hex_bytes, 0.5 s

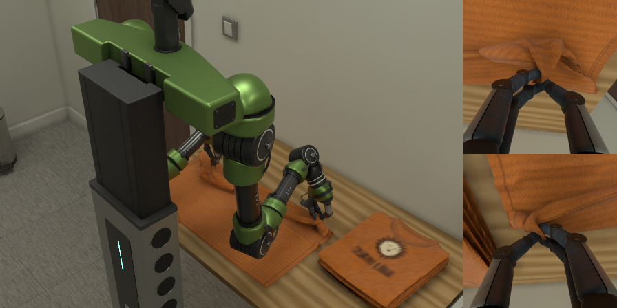R 298 1270 1432, 8 99 10, -68 -2 73, 0, tips 0 -5 146, 12 6 147, -12 5 147. L -66 1238 1715, 11 99 4, -68 4 73, 0, tips 0 3 146, 12 -7 147, -12 1 146. Base. Camera 2109, 0 58 82, 100 0 0

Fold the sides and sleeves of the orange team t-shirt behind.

7B47FD7FB800800800FF68008008008008008008008008007827F87EB800800800FFF800800800800800800800800800800800800
